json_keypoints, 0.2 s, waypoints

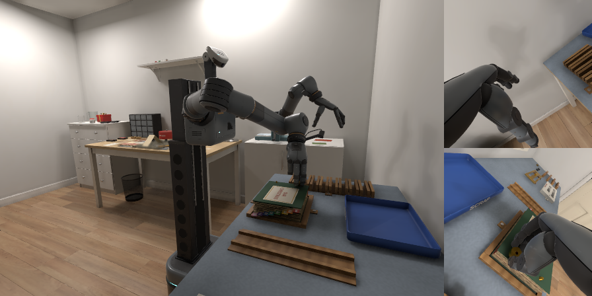R 538 -242 73, 0 1 -100, 14 -99 -1, 17, tips 17 28 123, 25 62 125, 6 62 125, -14 42 56. L 599 155 233, 0 0 -100, -100 0 0, 96, tips 17 13 122, 29 -106 123, 6 -107 125, -18 -107 121. Base. Camera 655 -1052 348, -46 87 -19, 89 46 -3
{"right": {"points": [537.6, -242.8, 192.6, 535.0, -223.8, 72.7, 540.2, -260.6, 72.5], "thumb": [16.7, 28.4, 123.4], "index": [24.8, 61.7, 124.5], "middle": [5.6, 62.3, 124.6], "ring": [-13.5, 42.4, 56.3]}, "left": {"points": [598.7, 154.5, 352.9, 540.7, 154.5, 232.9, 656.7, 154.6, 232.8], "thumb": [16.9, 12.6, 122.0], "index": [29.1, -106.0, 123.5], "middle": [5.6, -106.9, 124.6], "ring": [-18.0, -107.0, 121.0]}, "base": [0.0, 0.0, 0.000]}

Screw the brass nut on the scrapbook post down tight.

{"right": {"points": [537.7, -242.0, 193.4, 536.6, -224.5, 73.4, 536.6, -260.0, 73.5], "thumb": [16.7, 27.4, 123.4], "index": [24.8, 62.7, 124.5], "middle": [5.6, 63.3, 124.6], "ring": [-13.3, 41.7, 56.8]}, "left": {"points": [598.5, 154.0, 352.9, 540.4, 154.1, 232.9, 656.4, 154.1, 232.9]}}
